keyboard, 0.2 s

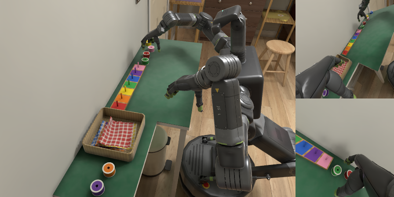R 19 662 1211, 0 100 0, -94 0 33, 88, tips 15 -3 125, 23 99 126, 7 100 125, -10 40 67, -21 39 60. L 134 514 563, 0 100 0, 72 0 -70, 96, tips 15 12 123, 21 -106 124, 4 -106 125, -13 -107 122, -28 -104 102. Base. Camera 1598, 0 67 75, 100 1 0

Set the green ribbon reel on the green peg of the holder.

R> a8 f7 w3 x19 thumb 0 7 0 index 1 -7 0 middle 0 -7 0
